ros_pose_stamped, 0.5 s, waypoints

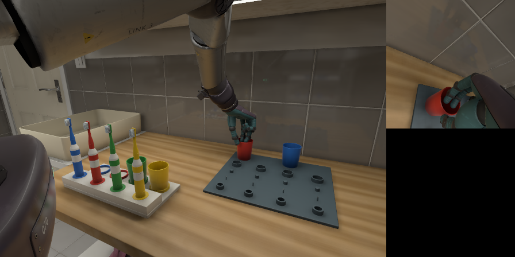R 690 309 83, 2 -14 -99, 99 13 0, 19, tips 15 30 125, 24 63 126, 6 63 125, -10 40 66, -21 39 60. Base. Camera 196 -241 351, 46 84 -29, 87 -49 -3
pose: {position: {x: 0.6899, y: 0.3085, z: 0.0833}, orientation: {x: 0.659, y: 0.748, z: -0.048, w: 0.053}}
gripper: {position: 0.0186}
thumb: {thumb_x: 0.0149, thumb_y: 0.0297, thumb_z: 0.1245}
index: {index_x: 0.0236, index_y: 0.0632, index_z: 0.1256}
middle: {middle_x: 0.0058, middle_y: 0.0633, middle_z: 0.1253}
ring: {ring_x: -0.0101, ring_y: 0.0402, ring_z: 0.0658}
little: {little_x: -0.0214, little_y: 0.0390, little_z: 0.0596}
base: {forward: 0.0000, left: 0.0000, turn_left: 0.000}

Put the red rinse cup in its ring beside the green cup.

pose: {position: {x: 0.6898, y: 0.3090, z: 0.0683}, orientation: {x: 0.660, y: 0.748, z: -0.047, w: 0.053}}
thumb: {thumb_x: 0.0152, thumb_y: 0.0289, thumb_z: 0.1244}
index: {index_x: 0.0229, index_y: 0.0628, index_z: 0.1258}
middle: {middle_x: 0.0052, middle_y: 0.0636, middle_z: 0.1255}
little: {little_x: -0.0211, little_y: 0.0390, little_z: 0.0597}
base: {forward: 0.0001, left: 0.0001, turn_left: 0.000}
